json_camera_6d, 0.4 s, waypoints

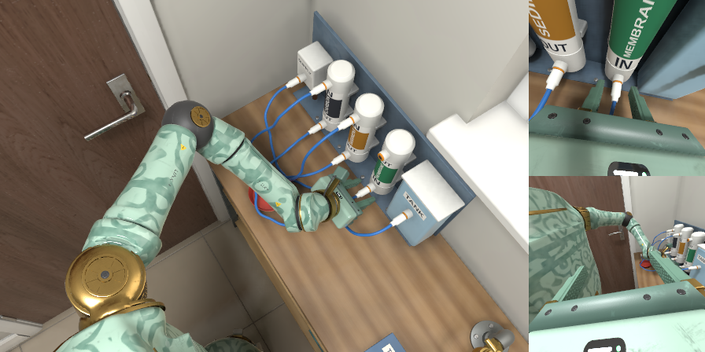R 145 350 644, -60 -69 40, 79 -59 17, 110. L 226 37 1104, 73 -18 66, 52 77 -37, 44. Base. Camera 1103, -6 -39 -92
{"right": {"position": [0.145, 0.350, 0.644], "rotation": [-0.120, -0.422, -0.899, 0.788, -0.591, 0.172], "gripper": 0.110}, "left": {"position": [0.226, 0.037, 1.104], "rotation": [0.443, -0.614, -0.654, 0.523, 0.769, -0.367], "gripper": 0.044}, "base": [0.000, 0.000, 0.000]}

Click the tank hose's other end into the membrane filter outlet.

{"right": {"position": [0.145, 0.350, 0.644], "rotation": [-0.121, -0.422, -0.899, 0.788, -0.591, 0.172], "gripper": 0.110}, "left": {"position": [0.188, 0.045, 1.089], "rotation": [0.450, -0.626, -0.636, 0.566, 0.751, -0.339], "gripper": 0.044}, "base": [0.000, 0.000, 0.000]}
